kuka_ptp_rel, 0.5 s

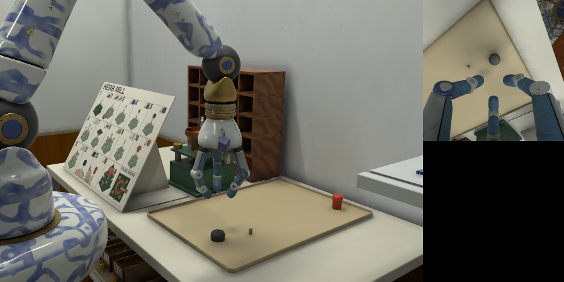R joints -8 21 -21 119 10 42 -137, 441 -70 922, 0 -1 -100, -46 89 -1, 37, tips 0 -26 146, 23 13 146, -23 13 147. Torso joints 526. Base. Camera -52 -717 1219, 57 79 -23, 81 -59 1

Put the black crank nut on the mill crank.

PTP_REL {A1 3.23, A2 0.48, A3 0.55, A4 2.77, A5 1.50, A6 -3.28, A7 -4.23}
GRIP(37.4)
